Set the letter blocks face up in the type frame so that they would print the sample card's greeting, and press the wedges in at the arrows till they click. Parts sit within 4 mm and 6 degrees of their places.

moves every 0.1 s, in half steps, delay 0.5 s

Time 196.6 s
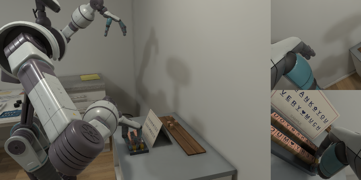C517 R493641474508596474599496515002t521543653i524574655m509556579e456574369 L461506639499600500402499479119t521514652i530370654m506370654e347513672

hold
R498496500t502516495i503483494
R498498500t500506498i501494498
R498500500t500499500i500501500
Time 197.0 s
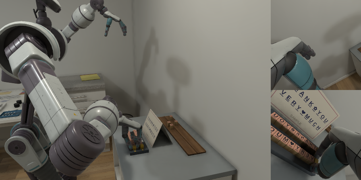C517 R493641474508596473599496515002t521543653i524574655m509556579e456574369 L462506639499600500402499479119t521514652i530370654m506370654e347513672

hold
R496500499t500499500
Rt500499500i500500499
Rt500497500i500502500
Rt500496500i499503499
R498500500t500497500
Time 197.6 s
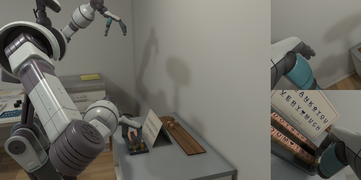C517 R493641474508596474599496515004t521542653i524576655m509556579e456574369 L461506639499600500402499479119t521514652i530370654m506370654e347513672

hold
R500496500
R500478500
R503452495e509476490
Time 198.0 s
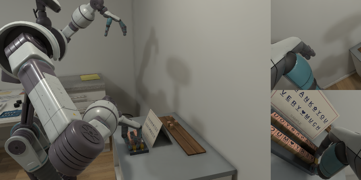C517 R492641474508596474599496515006t521540653i524578655m509556579e456574369 L462506639499600500402499479119t521514652i530370654m506370654e347513672

R510422467504498501500m500500501e496438456
R515406434508498502500t500499500i500499500m500499506e466402418
R520424406514496503500m500498509e420390393
R523448394518496504500m500499509e390386388
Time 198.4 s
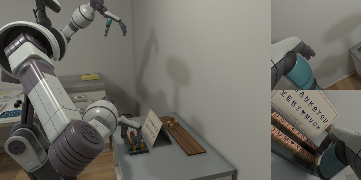C517 R492640474508596473599496515010t521537653i523580654m509556579e456573368 L461506639499600500402499479119t521514652i530370654m506370654e347513672

R521470394521494505500t500496500i499503500m500501505e383378401
R523486411523494505500t500492500i499507500m500501504
R517502434525494506500t500489500i499510500
R510506465521494505500t501489500i499510500m500500503
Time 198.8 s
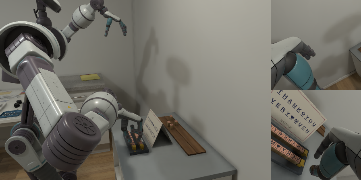C517 R494624465508597477599496517010t521537653i523580654m509555582e449556354 L462506639499600499402499479119t521514652i530370654m506370654e347513672

R505506487514496503500t500493500
R501504496508498502500m500500502
R500502498
hold
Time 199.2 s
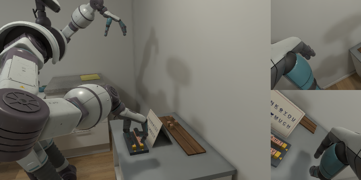C517 R498619446505600492598497520017t521532653i523584654m509555590e430532338 L461506639499600499402499479119t521514652i530370654m506370654e347513672

hold
hold
hold
hold
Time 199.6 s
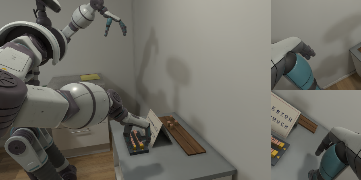C517 R499619443503600500597497523030t521523653i522593654m509555592e427527337 L462506639499600499402499479119t521514652i530370654m506370654e347513672

hold
hold
hold
hold
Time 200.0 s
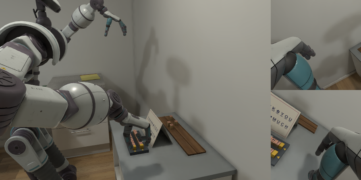C517 R499619443503600501597497522030t521523653i522593654m509555593e427527337 L461506639499600500402499479119t521514652i530370654m506370654e347513672

hold
hold
hold
hold
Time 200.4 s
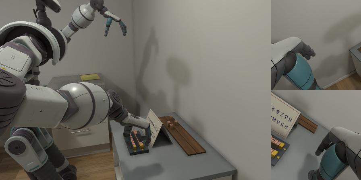C517 R499620443503600501597497522030t521523653i522593654m509555593e427527337 L461506639499600500402499479119t521514652i530370654m506370654e347513672

done
